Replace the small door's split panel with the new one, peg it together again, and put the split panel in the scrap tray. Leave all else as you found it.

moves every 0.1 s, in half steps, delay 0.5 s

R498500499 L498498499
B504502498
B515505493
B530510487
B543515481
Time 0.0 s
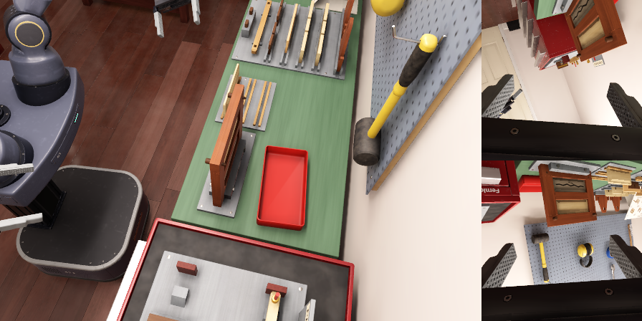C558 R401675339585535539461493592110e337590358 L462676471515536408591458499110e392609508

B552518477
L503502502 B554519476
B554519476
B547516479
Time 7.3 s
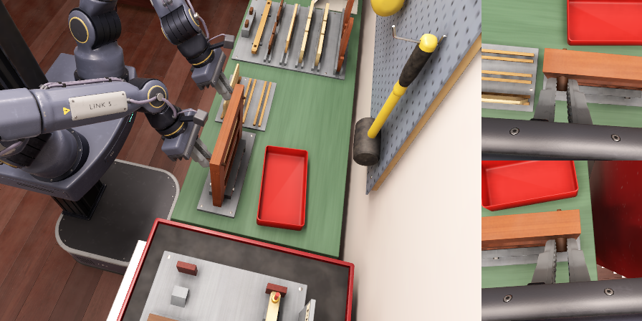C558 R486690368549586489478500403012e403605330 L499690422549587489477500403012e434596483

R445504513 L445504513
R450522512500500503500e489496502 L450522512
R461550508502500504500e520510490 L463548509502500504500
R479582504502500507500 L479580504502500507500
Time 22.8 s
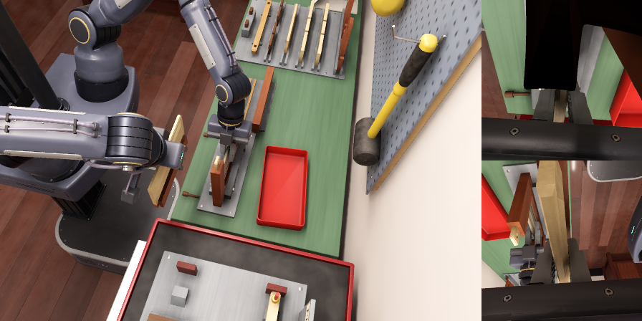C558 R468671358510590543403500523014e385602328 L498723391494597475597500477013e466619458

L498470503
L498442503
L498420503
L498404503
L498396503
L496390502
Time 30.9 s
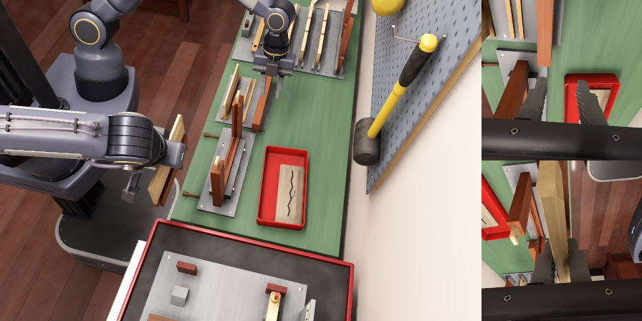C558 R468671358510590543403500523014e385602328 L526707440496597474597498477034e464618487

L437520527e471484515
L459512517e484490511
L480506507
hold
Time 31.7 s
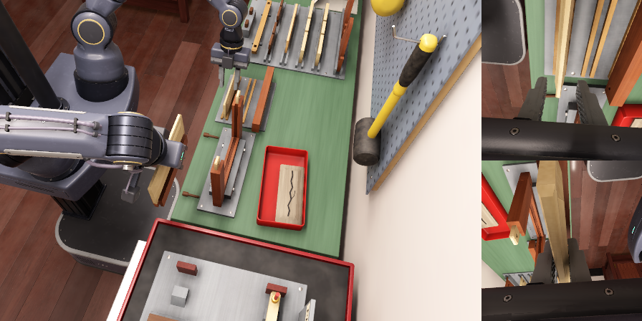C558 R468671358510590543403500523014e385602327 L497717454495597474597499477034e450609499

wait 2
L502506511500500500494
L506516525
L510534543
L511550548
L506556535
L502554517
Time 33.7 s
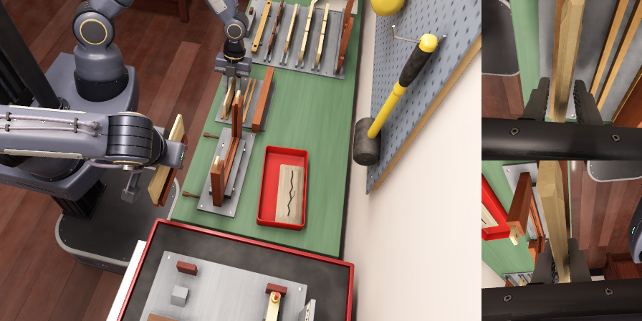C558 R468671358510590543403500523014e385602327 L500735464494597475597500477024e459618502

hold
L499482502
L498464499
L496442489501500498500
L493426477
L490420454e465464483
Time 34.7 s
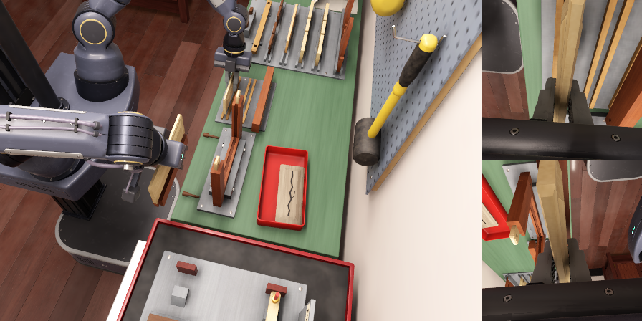C558 R468671358510590543403500523014e385602327 L500724462495597475597499477013e453612501

L485424418
L485426421503500500500
L485426421
L485424421
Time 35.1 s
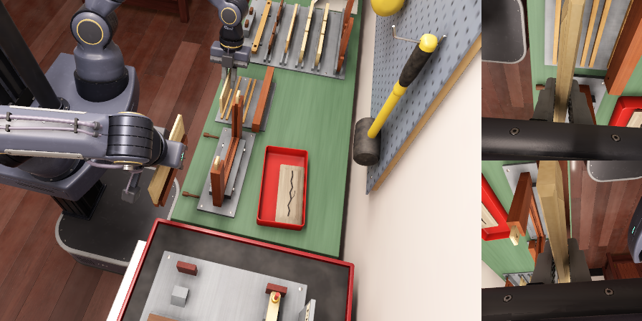C558 R468671358510590543403500523014e385602327 L497709447494597476597500477013e447606495

L483424419
L486426419501500498500
L490432417
L503444410e533512450
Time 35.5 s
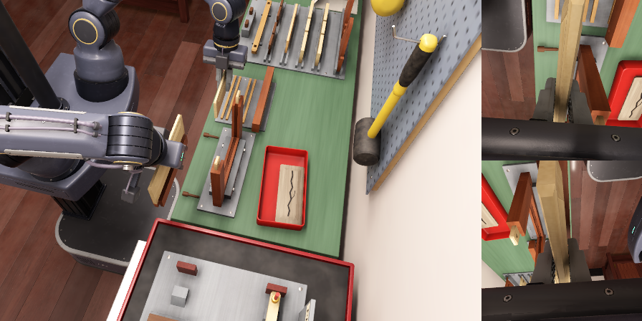C558 R468671358510590543403500523014e385602327 L494693430495597478597500478013e444601489

L519464409500502500500
L531484413
L531498426500500500500
L521514456
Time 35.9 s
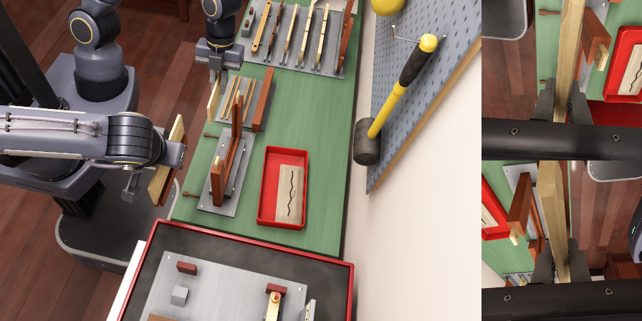C558 R468671358510590543403500523014e385602328 L492678412496598479597499478013e444600481

L508524483
L501518498
hold
hold
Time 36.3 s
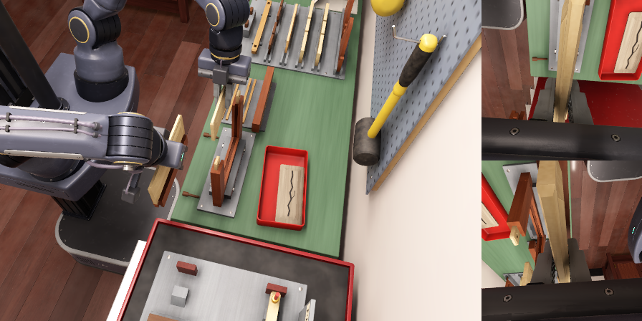C558 R468671358510590543403500523014e385602328 L497673394495598480597500477013e453605468

hold
hold
hold
L498498503
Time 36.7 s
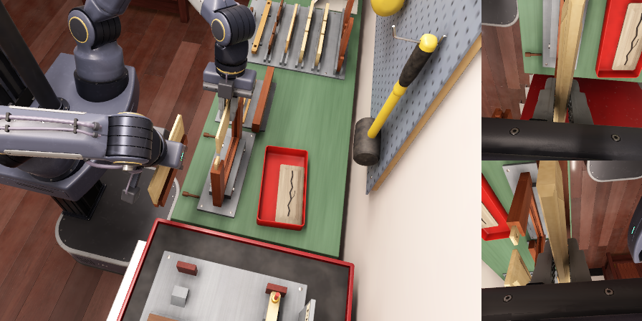C558 R468671358510590543403500523014e385602328 L499677391495598479597500477013e455607466

hold
L499498504
hold
L498498503
hold
L498506503
L496516505497500500500
L496524505
L498524503
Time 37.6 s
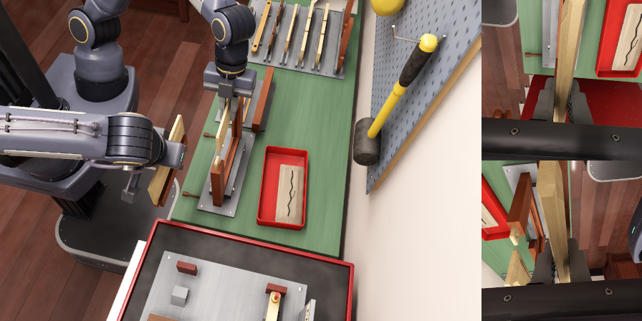C558 R468671358510590543403500523014e385602328 L499677392495598479597500477013e455607466

L498524503
L499524504
L499520504
L499514502
L497510498
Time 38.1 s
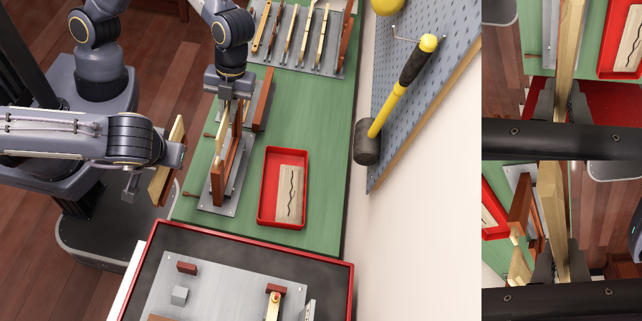C558 R468671358510590543403500523014e385602328 L498681392495597478597500477013e455607467

L497508498
L497508498
L497512500
L499518502497500500500
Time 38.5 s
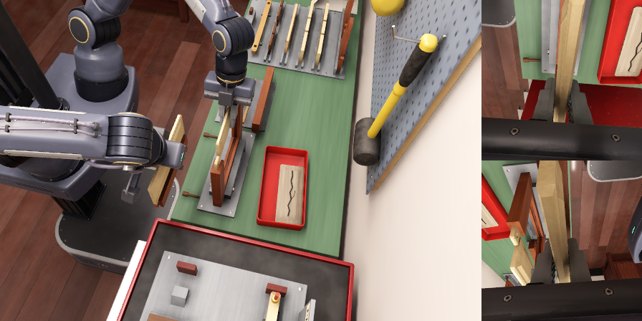C558 R468671358510590543403500523014e385602328 L498686393495597478597500477013e456608466

L498522503496500502500
L498514503496500502500
L498504503
hold
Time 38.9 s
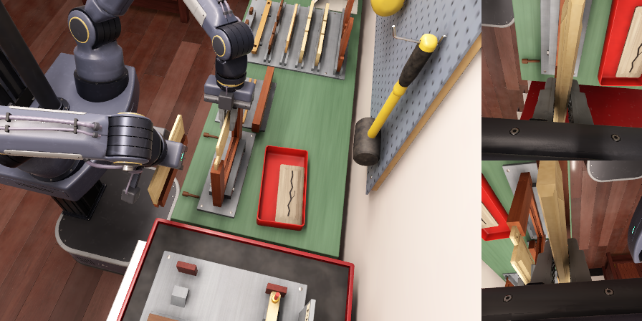C558 R468671358510590543403500523014e385602328 L498688392495597478597500477013e457609466

hold
L498514503497500500500
L499534504
L499562504497500500500e524524501
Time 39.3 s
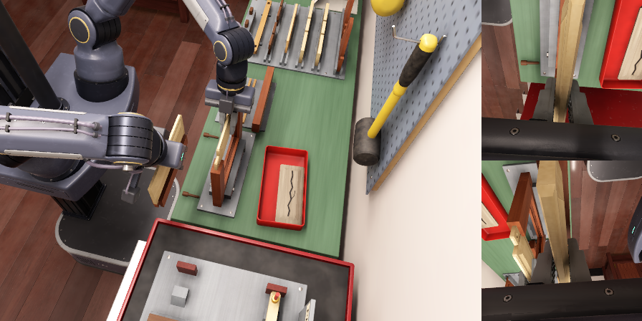C558 R468671358510590543403500523014e385602328 L498692392494597476597500477013e458609467

L498584503
L498594503
L498596503
L498584503
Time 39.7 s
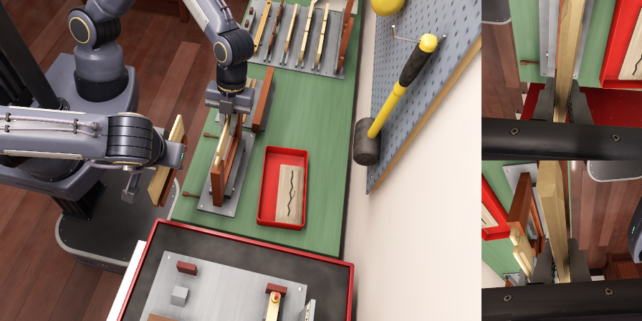C558 R468671358510590543403500523014e385602328 L498695392494597475597500477013e459610467

L498566503
L498544503
L498528503500500500516
L498514503
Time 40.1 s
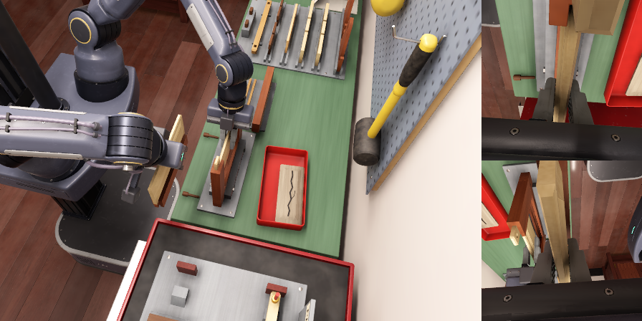C558 R468671358510590543403500523014e385602328 L498714392494596474597500477013e465617464

hold
hold
hold
hold
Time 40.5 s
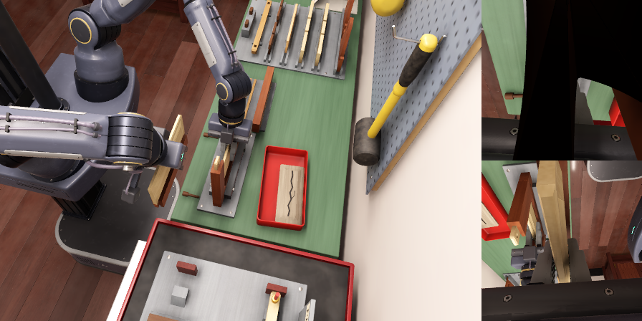C558 R468671358510590543403500523014e385602328 L498725392494596474597500477013e469622462

hold
hold
hold
L500482500
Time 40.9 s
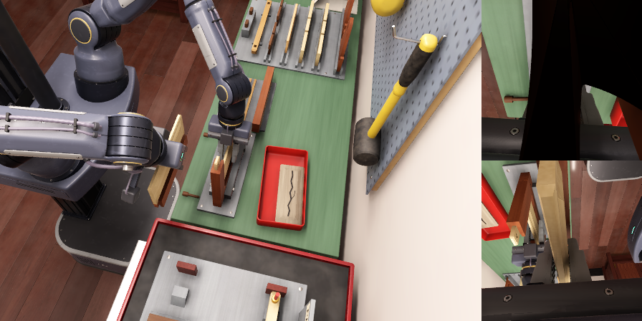C558 R468671358510590543403500523014e385602328 L498726393494596474597500477029e469622462

L500462500
L499432502e483476519
L499408502
L499392502
R499496504 L497388500
R509496514 L499386502
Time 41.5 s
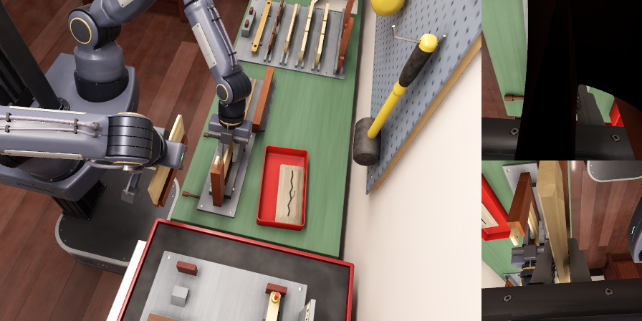C558 R468671358510590543403500523014e385602328 L499722393494596474597500477029e468620462

R521494529 L501388506499500502518
R541492551497500500500 L510402523
R559488575496500499500 L522412544496500502500e485486539
R569486588496500499500 L537444571492500501500
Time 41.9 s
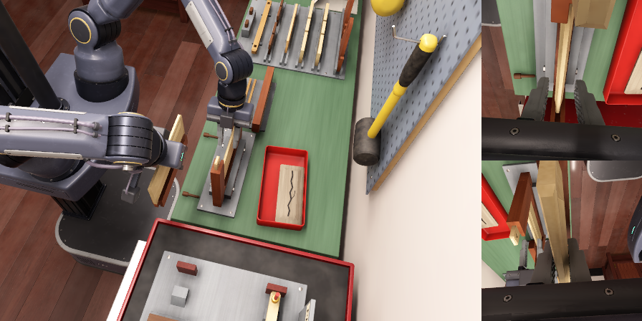C558 R468671358510590543403500523014e385602328 L498702393494596474597500477029e461612467

R569488588496500499500 L545474587489500502500
R571488589 L547488596489500504500
R569490588497502500500e598530529 L549490598489500504500
R565494580e590530533 L549496598489500502500
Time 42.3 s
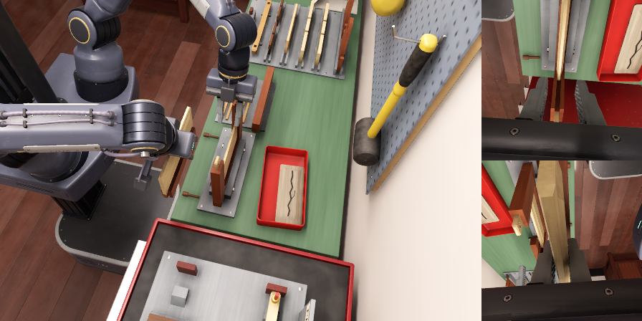C558 R476670368509591541403500522014e395605325 L501680397494596473597500477046e456607472

R555502570e576526535 L547504596489500502500
R531514541e546518522 L542526587490500503500
R514524518 L536552578490500503500
R502518501 L525578557492500501500
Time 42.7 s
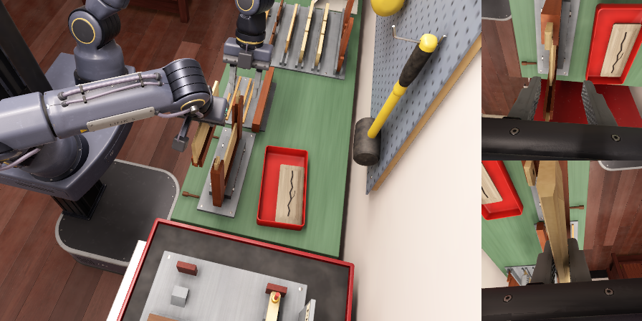C558 R491668386509592539403500523014e415610329 L511676415491593465597500477047e455608484

L514594538493500502500
L505604526494500501500
L503604520494500501500e534546521
L502604517e536552522
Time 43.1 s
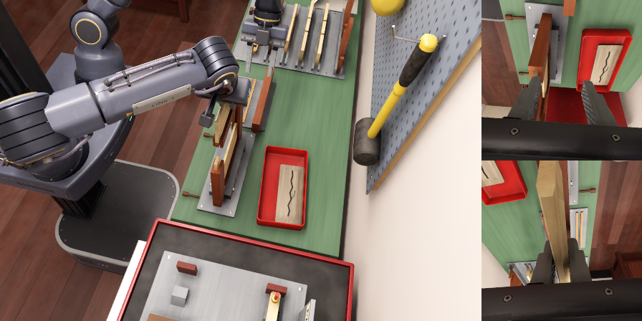C558 R499671396509592539403500523014e426614334 L521682434490590458597500477047e457613493

L501596516496500502500e532552517
R497498500 L500574513497500500500e524542511
L500546507
L500520503498500499500
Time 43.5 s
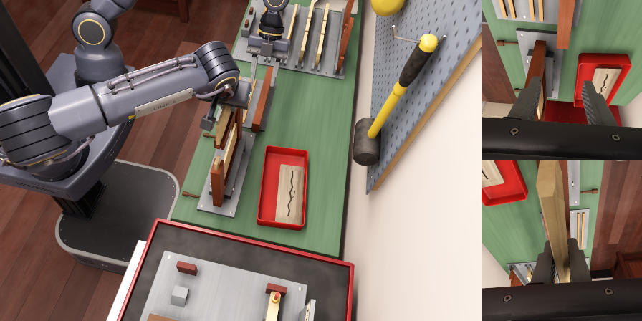C558 R499672396509592539403500523014e426614334 L523703441489588453597500477047e463621498

L497506500
hold
hold
hold
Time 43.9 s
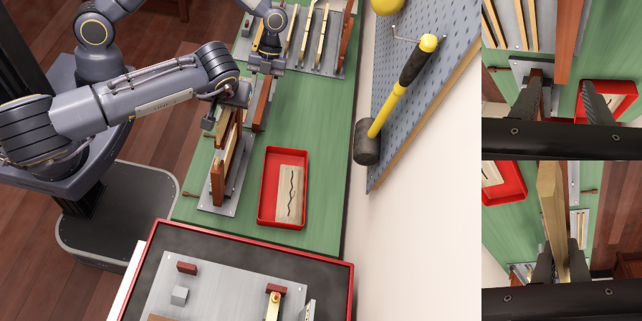C558 R499672396509592539403500523014e426614334 L524719444488587452597500477047e468629500

hold
R497498498
L497498498
hold
R498496499
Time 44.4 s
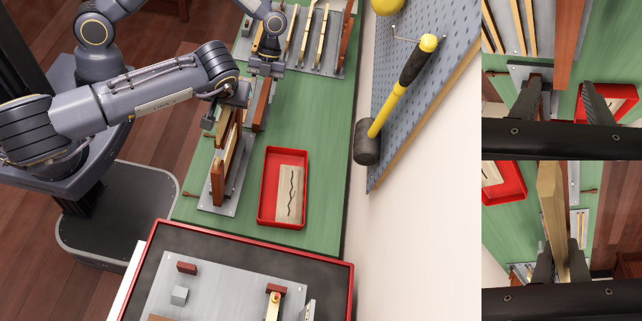C558 R499672396509592539403500523014e426614334 L524720444488586451597500477047e469630501

hold
hold
R497508498500498500500 L502506511500500500492
R497520498 L507516528
R498528499 L511532551501498498500
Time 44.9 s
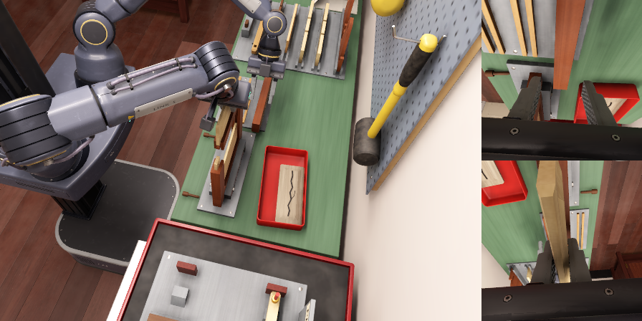C558 R499672396509592539403500523014e426614334 L523720443488586451597500477047e469630501

R498526499 L512544564
R497524498 L508552552
R498520499 L504552528
R497516498 L500544510
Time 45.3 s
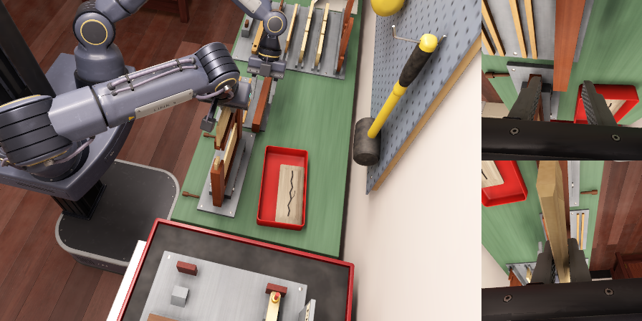C558 R499674395509592539403500522014e426615334 L524722446488586451597500477044e469631502

R498510499 L499534504
R499504502 L498516499
R498504506
R496506505
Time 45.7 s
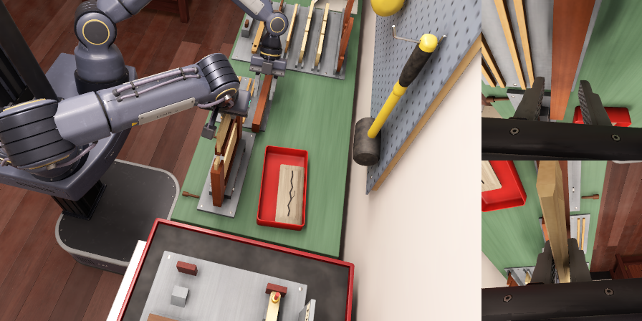C558 R499680395509592539403500522014e427616333 L526732456489587451597500478039e471638505

R498512503
R497518500504500498500
R497522498507500498500
R497514498
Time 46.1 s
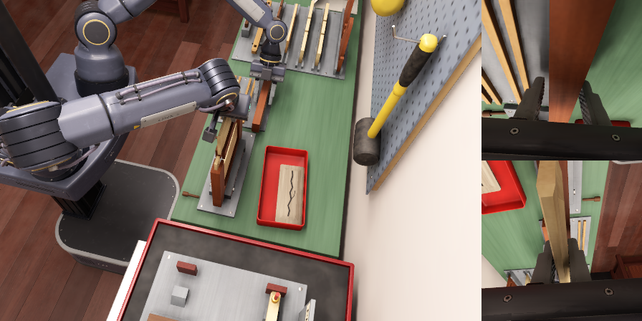C558 R500682396509592539403500523014e428616333 L527737457489587451597500478039e472641506

R498504499
hold
hold
R498510499501500498500e507512490
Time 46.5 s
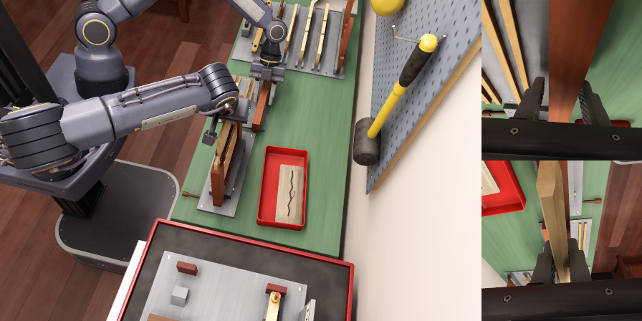C558 R499686395510591540403500523014e428617332 L527737456489587451597500478039e472640506

R497526498504500498500
R497548498
R497564498
R497558498
R497544498
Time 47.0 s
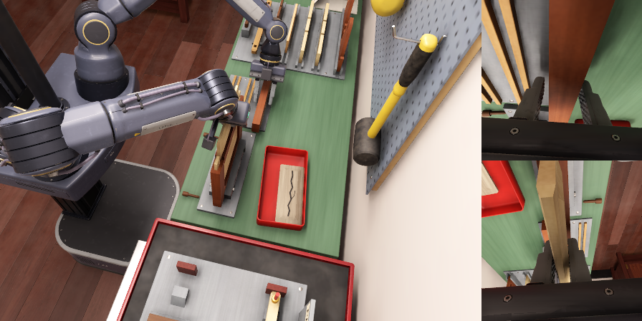C558 R499687395510591541403500523014e428618331 L527737457489587451597500478039e472640506

R498530499
R498520499
R497508500
hold
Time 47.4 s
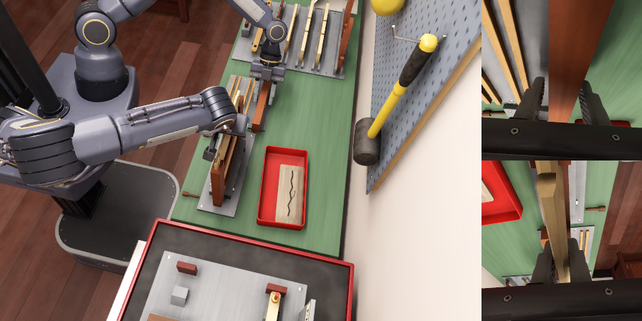C558 R499699395510590543403500523014e431622329 L527737457489587451597500478039e472640506

hold
R498502499502500501516 L498498499500500500460
hold
hold
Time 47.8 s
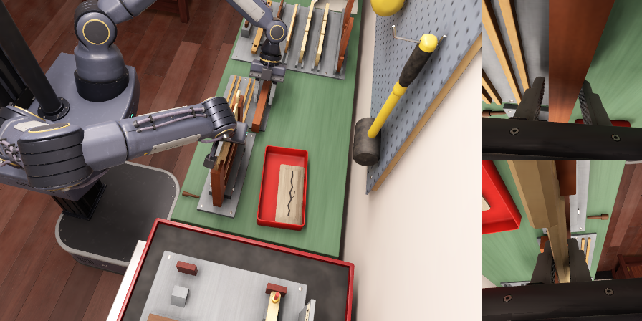C558 R499704395510590542403500523014e432624329 L527737457489587451597500478039e472640506

hold
hold
L497498500
hold
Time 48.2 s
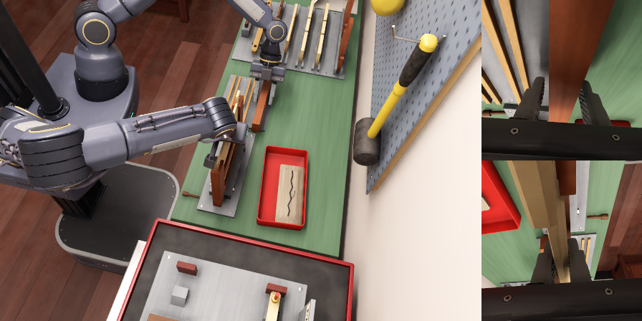C558 R499704395510590543403500523014e432624329 L527737457489587451597500478039e472640506

hold
hold
R498482499 L498482499
R497460500e491492498 L498464499
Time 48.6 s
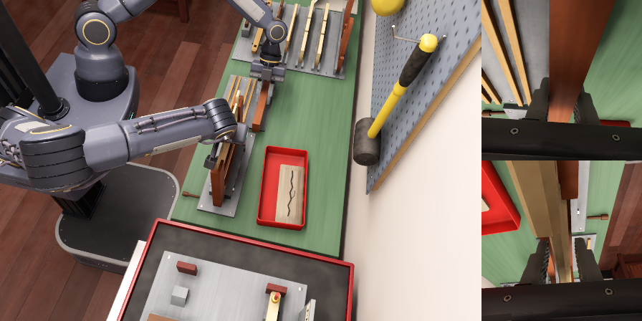C558 R499704395510590543403500523030e432625328 L527737457489587451597500478023e472640506

R497424500e482480501 L496432492
R492402497498498499506 L493412482
R479404491495492496500 L489404462
R458426483492482494500 L484412442e481454478
R427458467483468489500 L480420427e485460473
R400484454477456485500 L478424420e487464468
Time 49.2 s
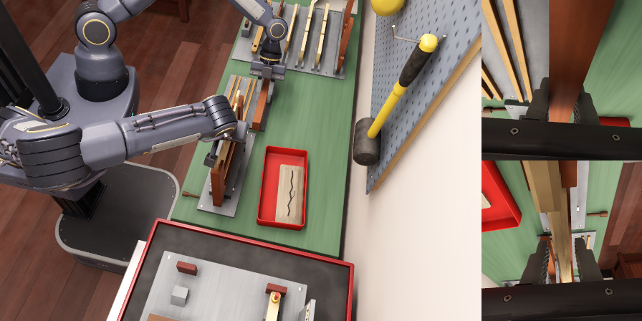C558 R499699395510590543403500523030e430622328 L527732456489587451597500478023e470636505

R384498447472448481500 L477424417e488466463
R388506450470446480500 L479426419e489470464
R406524456469446481500 L479428419
R426544461469446481500 L479426419
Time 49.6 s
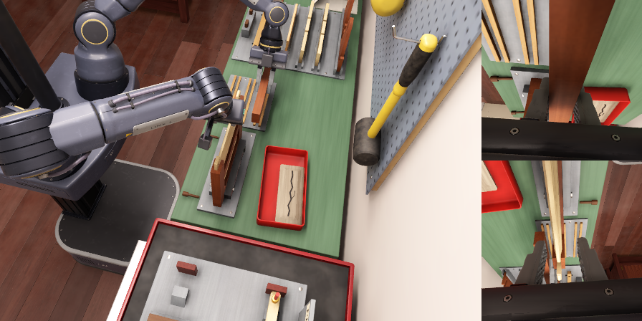C558 R494681393509591540401504514036e420613328 L524714447489587451597500478023e466625501

R450564470471446483500 L479428421
R468580476471446483500e506506492 L478428420
R486596482471448483500e542520484 L471434420
R497610485469446481500e568528486 L460442414
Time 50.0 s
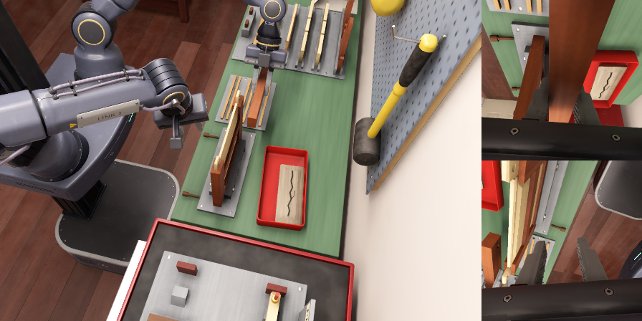C558 R471681382511597523405517475036e399604328 L520699430489587452597500478023e463618493

R503610490469448481500e582534495 L446464419
R504610491470448480500e591542499 L433480424
R504608491470448480500e600554501 L432494434
R505598494473450482500 L444506448
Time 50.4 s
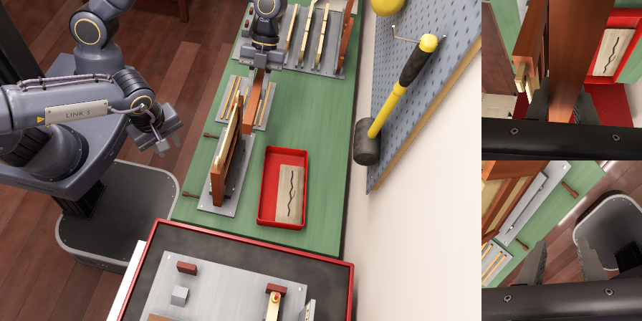C558 R462696376518598508425519437036e398605327 L516684413489587451598500478023e460613485

R505572496481464485500 L469520471
R503548500487476490500 L486526489
R502522501 L496518499
R502504501497498498500
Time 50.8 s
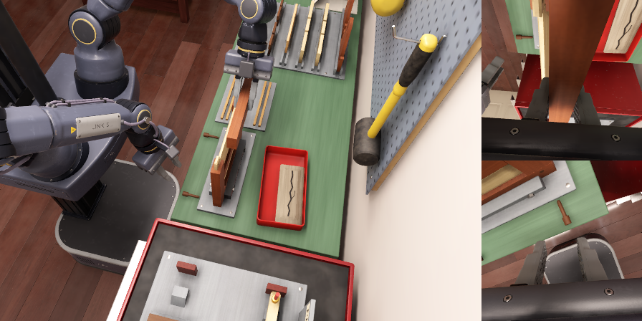C558 R463720373531595496457510410036e417613326 L504677396489587451597500478023e457609479

hold
L496498502
hold
L499500502
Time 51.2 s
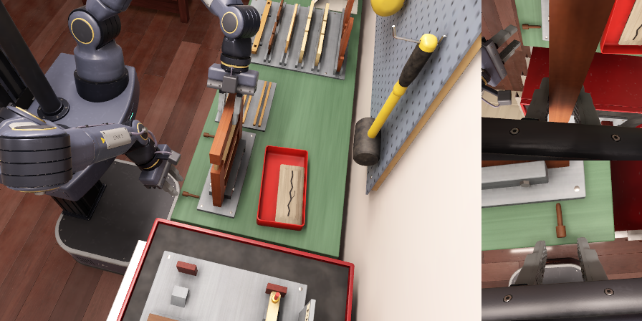C558 R464734373540591493480501402036e429623326 L499682390489587451597500478023e457609477

L498504503
L496512505500502500500
L498516503
L499518502
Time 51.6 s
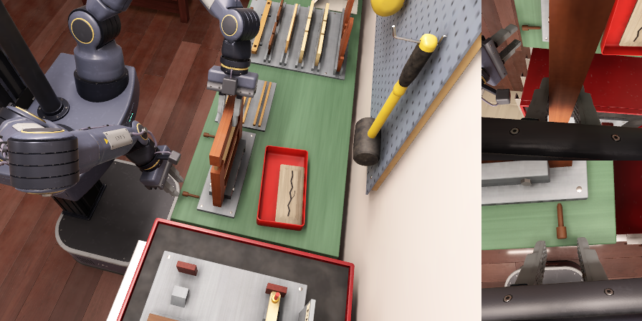C558 R464734373540591492480500402036e429623326 L498682391489587451597500478023e457609477

L499522502
L498524503
L499522502
L497516500
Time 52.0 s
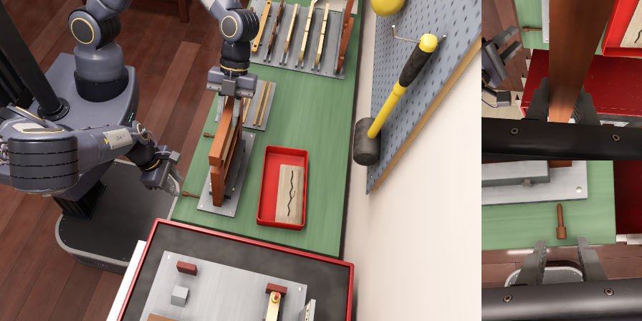C558 R464734373540591492480500402036e429623326 L498684391488587451597500477023e458609478

L497512500
L497508500
hold
hold
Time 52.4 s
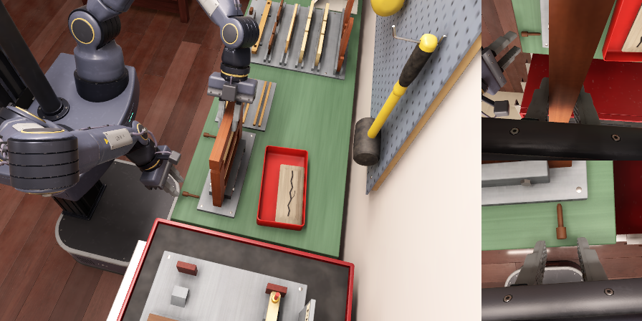C558 R464734373540591492480500402036e429623326 L498689391488587451597500477023e459611477

L499502502500500500520
hold
hold
hold
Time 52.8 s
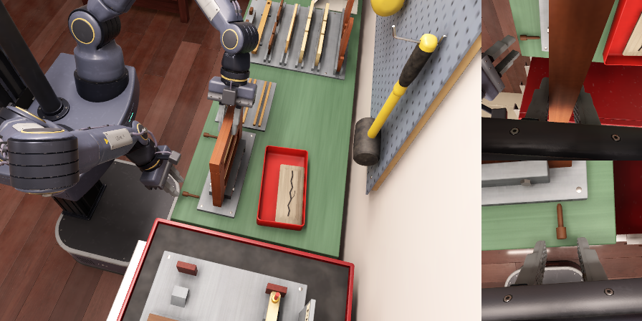C558 R464734373540591492480500402036e429623326 L498691391489587451597500477023e460611477

L497498500
hold
L497494500
L497480500
L496460502500500500492
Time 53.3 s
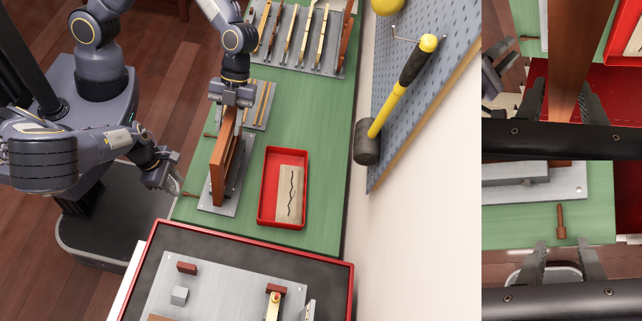C558 R464734373540591492480500402036e429623326 L498692391488587451597500477043e460611477

L492436507501504498500e482484511
L484426518504510495500e472478517
L462448547508522486500e455470529
L440478572514536478500e440464542
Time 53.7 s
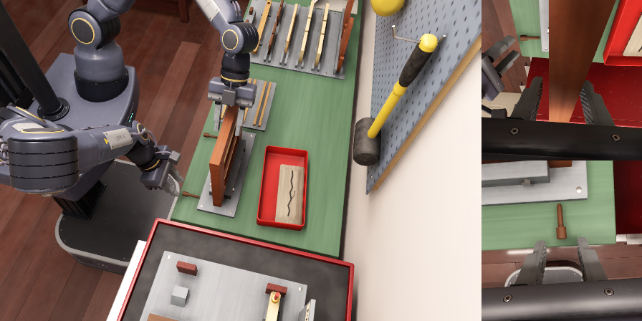C558 R464734373540591492480500402036e429623326 L498690391488587451597500477043e459611477

L423500595519546472500e426462551
L419510599521552469500
L427528593523554467500
L441544578523554467500
